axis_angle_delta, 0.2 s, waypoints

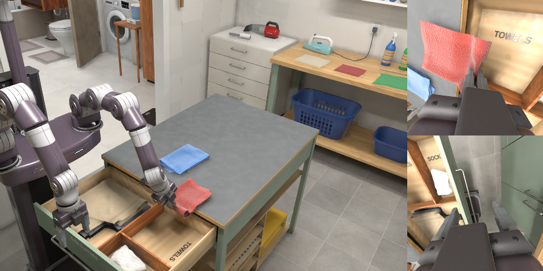R 453 -177 981, 0 0 -100, 0 -100 0, 78. L 519 224 877, 0 40 -91, 1 -91 -40, 10. Base. Camera 1283 -611 1911, -50 69 -52, 79 61 4

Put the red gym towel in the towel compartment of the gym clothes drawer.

right position: 0.0 0.0 0.0; rotation: -0.99 0.10 0.02 0.1
left position: 0.0 -0.5 -0.3; rotation: 0.99 0.03 -0.12 0.1; gripper: 0.6
base: 0.0 0.0 0.0
